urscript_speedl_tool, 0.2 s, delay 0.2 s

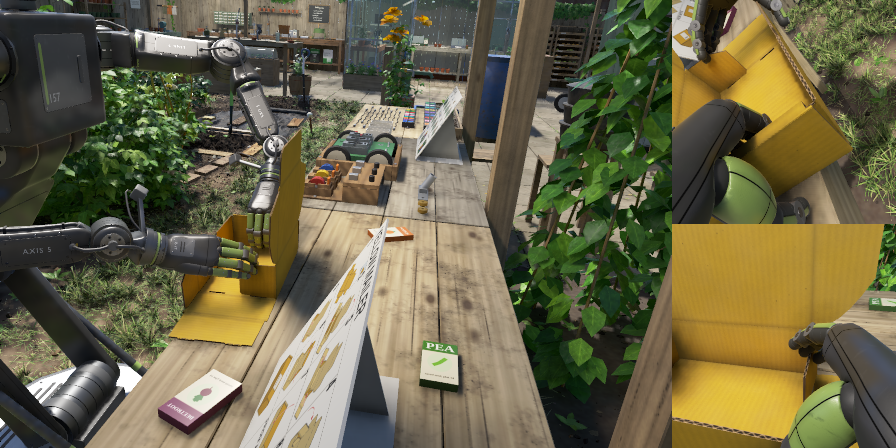R -197 456 908, 35 69 64, 94 -30 -19, 96, tips 17 -20 119, 21 113 119, 5 114 121, -12 114 117, -28 111 98. L -158 494 1120, -1 100 -8, 12 8 99, 37, tips 15 -20 124, 21 -72 125, 4 -72 125, -13 -72 122, -27 -75 109. Base. Camera 514, 2 37 93, 100 -5 0

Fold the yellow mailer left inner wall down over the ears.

speedl(in_tool([0.000, 0.000, 0.000, 0.00, 0.00, 0.00]), a=5) # right
rq_move(0) # right
set_thumb([0.000, 0.000, 0.000]) # right
set_index([0.000, 0.000, 0.000]) # right
set_middle([0.000, 0.000, 0.000]) # right
set_ring([0.000, 0.000, 0.000]) # right
set_little([0.000, 0.000, 0.000]) # right
speedl(in_tool([-0.001, -0.014, -0.003, 0.00, 0.00, 0.00]), a=5) # left
rq_move(159) # left
set_thumb([0.000, 0.000, 0.000]) # left
set_index([0.000, 0.000, 0.000]) # left
set_middle([0.000, 0.000, 0.000]) # left
set_ring([0.000, 0.000, 0.000]) # left
set_little([0.000, 0.000, 0.000]) # left
set_base([0.000, 0.000, 0.00])
